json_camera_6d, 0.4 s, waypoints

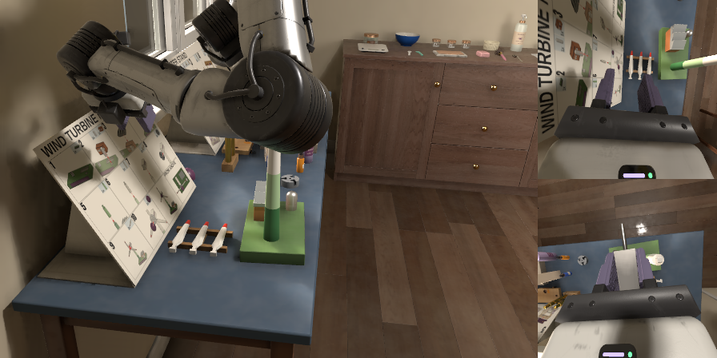R 16 -155 959, 62 72 30, -6 43 -90, 28. L -236 -107 880, 13 43 90, 97 11 -19, 38. Base. Camera 581, 3 -90 -43
{"right": {"position": [0.016, -0.155, 0.959], "rotation": [0.782, -0.539, -0.313, -0.062, 0.433, -0.899], "gripper": 0.028}, "left": {"position": [-0.236, -0.107, 0.880], "rotation": [0.184, -0.897, 0.403, 0.975, 0.114, -0.192], "gripper": 0.038}, "base": [0.000, 0.000, 0.000]}

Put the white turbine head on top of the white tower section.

{"right": {"position": [0.014, -0.142, 0.934], "rotation": [0.781, -0.543, -0.308, -0.054, 0.433, -0.900], "gripper": 0.018}, "left": {"position": [-0.236, -0.107, 0.880], "rotation": [0.184, -0.897, 0.403, 0.975, 0.114, -0.192], "gripper": 0.038}, "base": [0.000, 0.000, 0.000]}
